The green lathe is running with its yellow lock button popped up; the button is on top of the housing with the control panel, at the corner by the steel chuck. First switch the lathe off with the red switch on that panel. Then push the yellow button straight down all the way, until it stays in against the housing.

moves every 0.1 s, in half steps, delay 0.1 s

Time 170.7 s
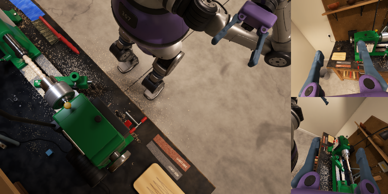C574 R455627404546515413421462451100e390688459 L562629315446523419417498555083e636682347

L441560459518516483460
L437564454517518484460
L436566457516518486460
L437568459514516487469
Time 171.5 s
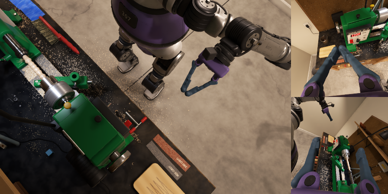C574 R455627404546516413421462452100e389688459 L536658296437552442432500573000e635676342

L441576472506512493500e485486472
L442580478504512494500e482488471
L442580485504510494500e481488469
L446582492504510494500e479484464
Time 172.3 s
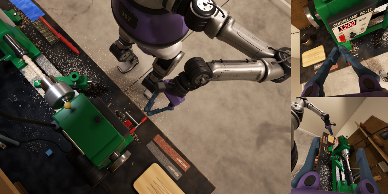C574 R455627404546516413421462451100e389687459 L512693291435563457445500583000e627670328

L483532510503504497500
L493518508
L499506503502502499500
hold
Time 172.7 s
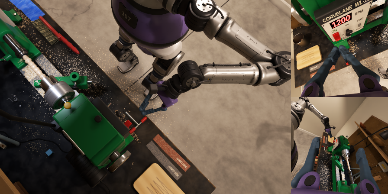C574 R455627404546516413421462451100e390688459 L509699292435565460447500585000e624670324

hold
hold
hold
hold
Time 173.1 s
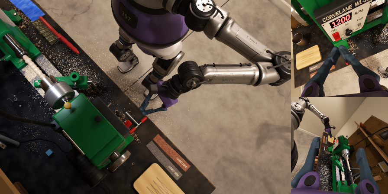C574 R455627404546516413421462451100e390688459 L509699292435565461448500585000e624670324

hold
hold
hold
hold
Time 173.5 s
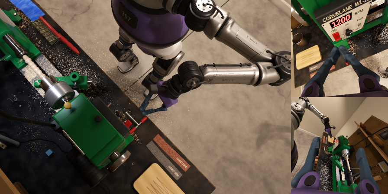C574 R455627404546515413421462451100e390688459 L509699292435565460448500585000e624670324

hold
hold
hold
hold
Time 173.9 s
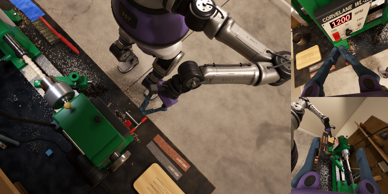C574 R455627404546515413421462451100e390688459 L509699292435565460448500585000e624670324

L485500491
L472502482
L461504474
L455508470
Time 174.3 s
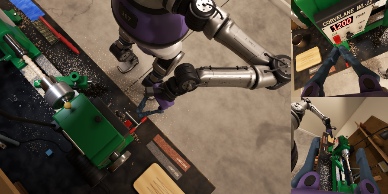C574 R455627404546515413421462451100e389688459 L505699290435565461448500585000e621670321

L459512473
L468518477
L483520488
L497522497
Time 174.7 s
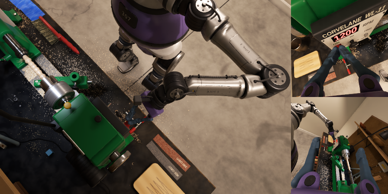C574 R455627404546516413421462451100e390688459 L497702284435565461448500585000e613671313

L501522502
L501518502
L500522500
L499522498
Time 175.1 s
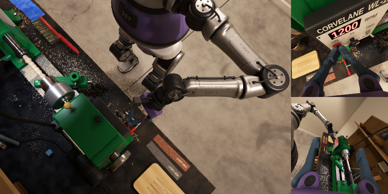C574 R455627404546515413421462451100e389688459 L497706284435565460448500585000e612671313

L499512498
hold
hold
hold
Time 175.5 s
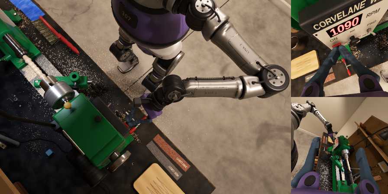C574 R455627404546515413421462451100e390688459 L497708284435565460448500585000e612671313

L502486504
L505466511
L507440519500498500500
L504424522
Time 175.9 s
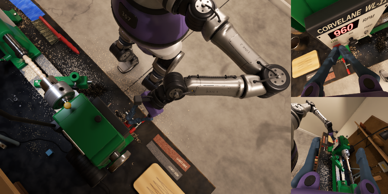C574 R455627404546516413421462451100e390688459 L497705285435565460448500585000e613671313

L494412525501498497500
L484406527
L470406527501498497500e440482461
L460408527501496497500e426468455
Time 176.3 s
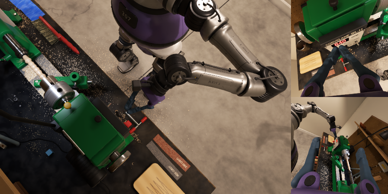C574 R455627404546516413421462451100e389688459 L496683291437566460446500584000e609669310

L447414524501496497500e408460454
L435426521
L421440519502498499500
L414454513502498499500
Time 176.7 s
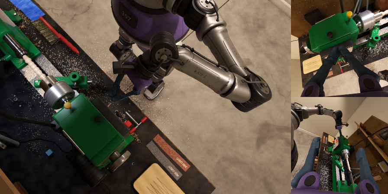C574 R455627404546516413421462451100e390687459 L483665296439568459444500583000e590661300

L416474508501498497500
L427490503
L443498500
L460504499
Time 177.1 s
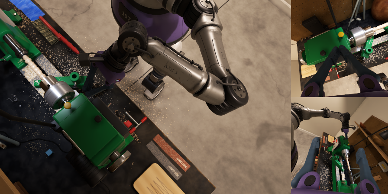C574 R455627404546516413421462452100e390687459 L465660298441570459443500582000e568655295

L479502498
hold
hold
hold
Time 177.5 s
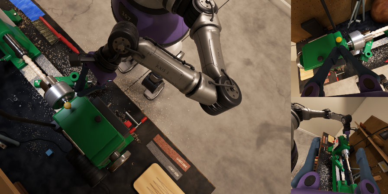C574 R455627404546516413421462451100e390688459 L461661298441569459443500582000e563655295

hold
hold
hold
hold
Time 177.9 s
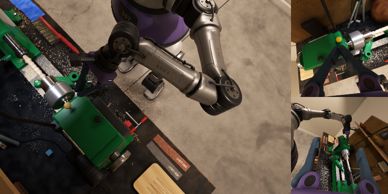C574 R455627404546515413421462451100e390688459 L461661298441569459443500582000e563655295

hold
hold
hold
hold
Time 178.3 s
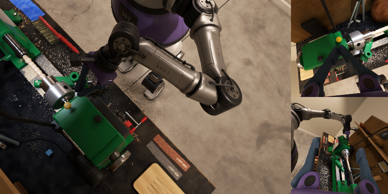C574 R455627404546515413421462451100e390688459 L462661298441569459443500582000e563655295

hold
hold
hold
hold
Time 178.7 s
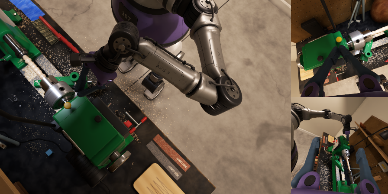C574 R455627404546515413421462451100e390688459 L462661298441569459443500582000e563655295

hold
hold
hold
hold
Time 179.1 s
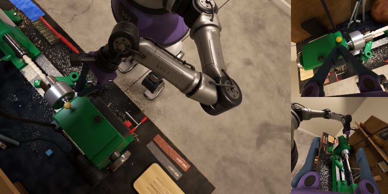C574 R455627404546516413421462451100e390688459 L462661298441569459443500582000e563655295

hold
hold
hold
hold
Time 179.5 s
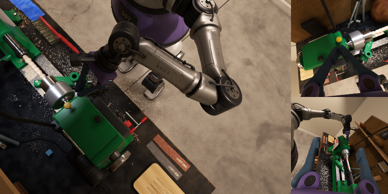C574 R455627404546516413421462451100e390688459 L462661298441569459443500582000e563655295

hold
hold
hold
hold
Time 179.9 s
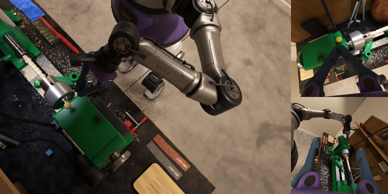C574 R455627404546515413421462451100e390688459 L462661298441569459443500582000e563655295

hold
hold
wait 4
L487502491
L470502478
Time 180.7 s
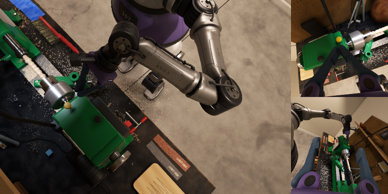C574 R455627404546516413421462451100e390688459 L462661298441569459443500582000e563655295

L455506470
L452510467
L459520473
L471526480e485504500
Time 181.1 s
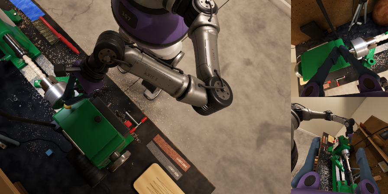C574 R455627404546516413421462451100e390688459 L452662291441569459443500582000e557655295

L486528489
L497522497
L501520502
L501522502
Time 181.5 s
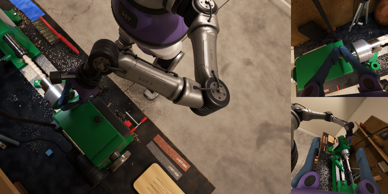C574 R455627404546516413421462451100e389688459 L449667289441569459443500582000e555657295

L500524500
L500522500
L500516500
hold
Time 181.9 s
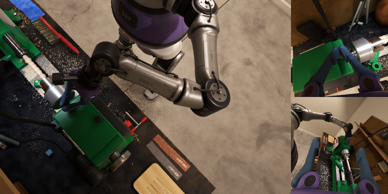C574 R455627404546515413421462451100e390688459 L449670289440568458443500582000e556659295

hold
L503492503503498497540
L510468507503498497540
L525438515500500500540
L542428529500500500540
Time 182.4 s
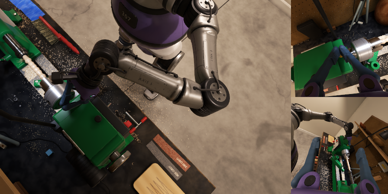C574 R455627404546516413421462451100e390688459 L450668290441569459443500582004e556657295

L556440540500500500540
L565456545500500500540
L570468547500500500540
L572478551e545486506
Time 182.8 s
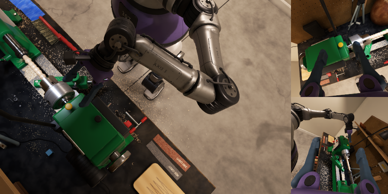C574 R455627404546515413421462451100e390688459 L461655298441569458443500582085e562652296

L566488547e543488507
L555492539e536494506
L542496529e526498504
L529500520e517498503
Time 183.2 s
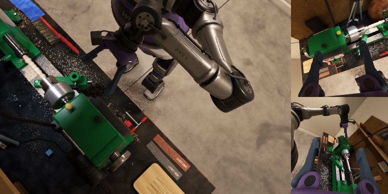C574 R455627404546515413421462451100e390688459 L476651308440569458443500582100e571650297

L514500511
L504500505
hold
hold
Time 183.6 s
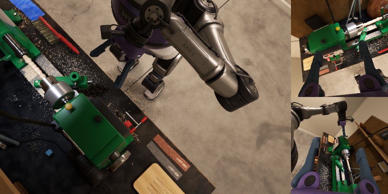C574 R455627404546515413421462451100e390688459 L480651311441569458443500582100e573650297

hold
hold
hold
hold
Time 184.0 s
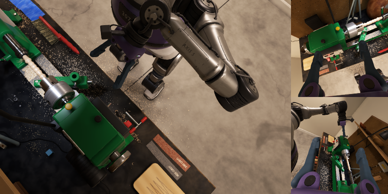C574 R455627404546516413421462451100e390688459 L480651311441569459443500582100e573650297

hold
hold
hold
hold
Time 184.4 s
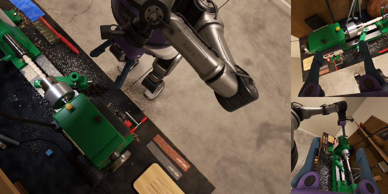C574 R455627404546516413421462451100e390688459 L480651311441569459443500582100e573650297

done
